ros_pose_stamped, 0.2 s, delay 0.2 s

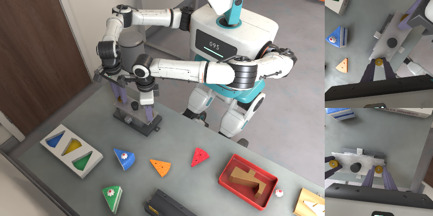R 526 -189 87, 0 0 -100, 17 -99 0, 29. L 499 -32 88, 0 -1 -100, -65 -76 0, 29. Camera 833 434 832, -41 -47 -78, -72 70 -5
right_pose: {position: {x: 0.5262, y: -0.1891, z: 0.0873}, orientation: {x: 0.996, y: 0.086, z: -0.001, w: 0.002}}
right_gripper: {position: 0.0288}
left_pose: {position: {x: 0.4987, y: -0.0320, z: 0.0878}, orientation: {x: 0.939, y: -0.345, z: 0.003, w: 0.002}}
left_gripper: {position: 0.0286}

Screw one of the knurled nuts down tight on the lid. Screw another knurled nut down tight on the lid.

right_pose: {position: {x: 0.5282, y: -0.1897, z: 0.0873}, orientation: {x: 0.926, y: -0.378, z: 0.000, w: 0.001}}
right_gripper: {position: 0.0003}
left_pose: {position: {x: 0.4984, y: -0.0301, z: 0.0867}, orientation: {x: 0.679, y: -0.734, z: 0.001, w: 0.000}}
left_gripper: {position: 0.0000}
